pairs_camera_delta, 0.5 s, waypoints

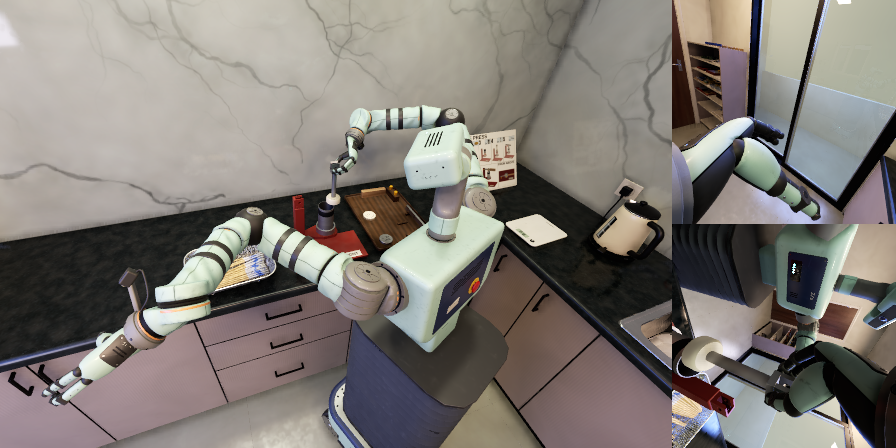R -3 -183 1059, -78 61 12, 36 61 -71, 17, tips 14 23 104, 20 53 105, 3 53 105. L -418 225 514, -83 29 48, 22 -62 75, 81, tips 13 10 103, 18 -89 104, 3 -90 105. Base. Camera 918, 5 -77 -64

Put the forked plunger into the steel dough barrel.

R: position x=-24 y=+11 z=-6 rotation rx=+0.1 ry=+0.9 rz=+1.3 grip=-15 thumb thumb_x=+2 thumb_y=+26 thumb_z=-10 index index_x=-3 index_y=-18 index_z=-7 middle middle_x=+0 middle_y=-8 middle_z=-4 | L: rotation rx=-0.1 ry=+0.1 rz=-0.1 | base forward=+0 left=+0 turn_left=+0.0
